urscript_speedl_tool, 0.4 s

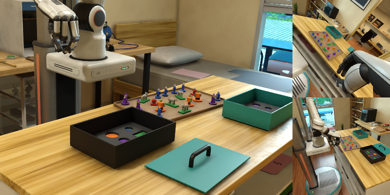R -288 256 1330, 1 100 0, 91 -1 -42, 14, tips 22 50 174, 33 85 177, 9 85 176, -14 57 92, -30 56 83. Base. Camera 1314, 2 31 95, 100 -6 0

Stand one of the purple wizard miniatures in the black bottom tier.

speedl(in_tool([0.041, 0.174, 0.042, -0.01, 0.00, -0.14]), a=5)
rq_move(210)
set_thumb([-0.001, -0.014, 0.005])
set_index([0.001, 0.009, 0.002])
set_middle([0.001, 0.009, 0.003])
set_ring([0.000, -0.001, 0.005])
set_little([0.000, -0.001, 0.005])
set_base([0.000, 0.000, 0.000])
